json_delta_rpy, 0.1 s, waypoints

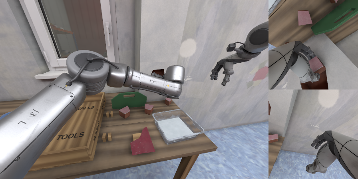R 526 -537 1062, 0 1 -100, 92 -39 0, 66, tips 12 10 134, 25 92 136, 7 92 135, -11 44 71. L 706 -248 1005, 100 -1 1, -1 5 100, 54, tips 13 -16 134, 26 -85 136, 7 -87 135, -11 -45 67. Base. Camera 145 -18 1236, 88 -13 -45, -15 -99 0

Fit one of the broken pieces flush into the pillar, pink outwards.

{"right": {"position": {"x": -0.5, "y": -0.8, "z": -0.2}, "rotation": {"roll": 0.1, "pitch": 0.0, "yaw": 0.2}, "thumb": {"thumb_x": 0.2, "thumb_y": 1.0, "thumb_z": -0.1}, "index": {"index_x": 0.5, "index_y": -0.4, "index_z": 0.1}, "middle": {"middle_x": 0.0, "middle_y": 0.3, "middle_z": 0.0}, "ring": {"ring_x": 0.0, "ring_y": 0.0, "ring_z": -0.8}}, "left": {"position": {"x": -21.5, "y": 0.2, "z": 7.8}, "grip": 0.50, "thumb": {"thumb_x": -0.3, "thumb_y": -0.2, "thumb_z": 0.0}, "index": {"index_x": 0.3, "index_y": 0.5, "index_z": 0.0}, "middle": {"middle_x": 0.6, "middle_y": 2.7, "middle_z": 0.0}, "ring": {"ring_x": 0.0, "ring_y": 2.0, "ring_z": 4.0}}, "base": {"forward": 0.2, "left": 0.4, "turn_left": 0.0}}
